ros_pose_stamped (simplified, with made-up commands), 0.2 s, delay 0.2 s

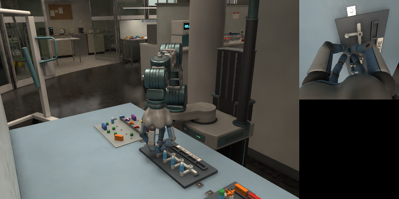R 521 256 54, 0 0 -100, -62 79 0, 25, tips 0 -22 157, 22 0 157, 0 22 157, -23 0 157. Base. Camera 928 916 502, -47 -82 -32, -86 51 -3
pose: {position: {x: 0.5213, y: 0.2561, z: 0.0536}, orientation: {x: 0.327, y: -0.945, z: 0.001, w: 0.001}}
gripper: {position: 0.0249}
thumb: {thumb_x: 0.0000, thumb_y: -0.0220, thumb_z: 0.1574}
index: {index_x: 0.0220, index_y: 0.0000, index_z: 0.1574}
middle: {middle_x: 0.0000, middle_y: 0.0219, middle_z: 0.1571}
ring: {ring_x: -0.0226, ring_y: 0.0000, ring_z: 0.1569}
base: {forward: 0.0000, left: 0.0000, turn_left: 0.000}

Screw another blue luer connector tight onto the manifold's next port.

pose: {position: {x: 0.5219, y: 0.2564, z: 0.0537}, orientation: {x: 0.647, y: -0.763, z: 0.001, w: 0.001}}
gripper: {position: 0.0161}
thumb: {thumb_x: 0.0000, thumb_y: -0.0170, thumb_z: 0.1574}
index: {index_x: 0.0170, index_y: 0.0000, index_z: 0.1574}
middle: {middle_x: 0.0000, middle_y: 0.0179, middle_z: 0.1571}
ring: {ring_x: -0.0186, ring_y: 0.0000, ring_z: 0.1569}
